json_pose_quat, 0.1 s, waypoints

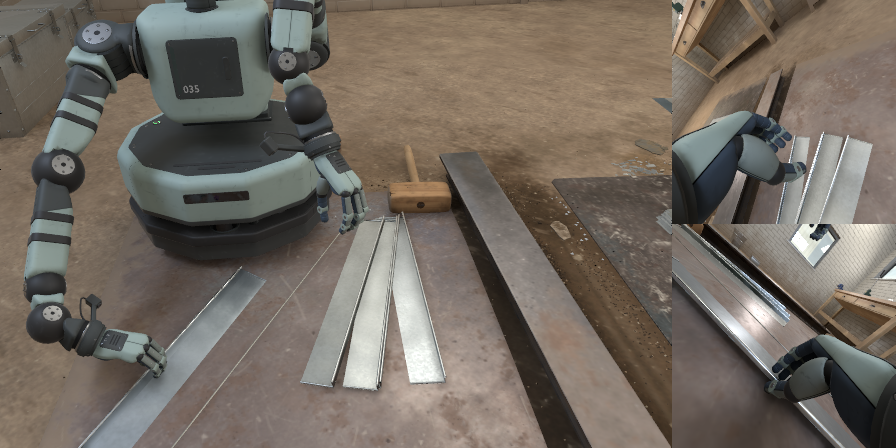R 543 -108 28, -10 38 -92, 28 90 34, 12, tips 12 23 106, 17 48 105, 3 48 105, -10 46 102. L 491 240 290, 9 -12 -99, -73 -68 1, 33, tips 12 -17 105, 18 -63 106, 3 -62 105, -10 -64 102. Camera 1231 201 797, -82 5 -57, 8 100 -3
{"right": {"position": [0.543, -0.108, 0.028], "rotation": [0.076, -0.131, -0.971, -0.185], "gripper": 0.012, "thumb": [0.012, 0.023, 0.106], "index": [0.017, 0.048, 0.105], "middle": [0.003, 0.048, 0.105], "ring": [-0.010, 0.046, 0.102]}, "left": {"position": [0.491, 0.240, 0.290], "rotation": [0.037, 0.915, -0.397, 0.067], "gripper": 0.033, "thumb": [0.012, -0.017, 0.105], "index": [0.018, -0.063, 0.106], "middle": [0.003, -0.062, 0.105], "ring": [-0.010, -0.064, 0.102]}}

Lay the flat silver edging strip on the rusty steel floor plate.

{"right": {"position": [0.542, -0.108, 0.025], "rotation": [0.077, -0.131, -0.971, -0.186], "gripper": 0.000, "thumb": [0.013, 0.033, 0.103], "middle": [0.003, 0.046, 0.105], "ring": [-0.010, 0.044, 0.102]}, "left": {"position": [0.490, 0.240, 0.290], "rotation": [0.037, 0.915, -0.397, 0.068], "gripper": 0.034, "index": [0.018, -0.063, 0.105], "ring": [-0.011, -0.064, 0.102]}}
